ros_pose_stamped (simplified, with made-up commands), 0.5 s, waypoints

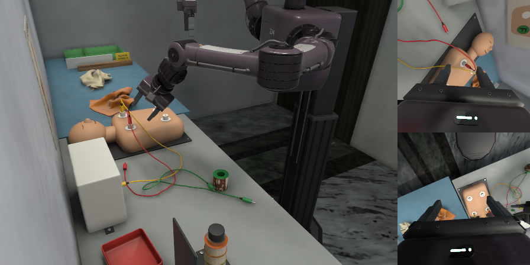R 400 -192 1216, 0 0 -100, 0 100 0, 110. L 605 99 1011, 49 -40 -77, 68 -38 63, 62. Base. Camera 581 1054 1448, -15 -86 -49, -98 17 1
right_pose: {position: {x: 0.4005, y: -0.1918, z: 1.2159}, orientation: {x: 0.000, y: -1.000, z: -0.001, w: 0.000}}
right_gripper: {position: 0.1100}
left_pose: {position: {x: 0.6048, y: 0.0992, z: 1.0115}, orientation: {x: 0.822, y: 0.460, z: 0.122, w: 0.314}}
left_gripper: {position: 0.0619}
base: {forward: 0.0000, left: 0.0000, turn_left: 0.000}

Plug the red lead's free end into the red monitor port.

right_pose: {position: {x: 0.4005, y: -0.1913, z: 1.2156}, orientation: {x: 0.000, y: -1.000, z: -0.001, w: 0.000}}
left_pose: {position: {x: 0.6291, y: 0.1373, z: 0.9893}, orientation: {x: 0.692, y: 0.664, z: -0.051, w: 0.277}}
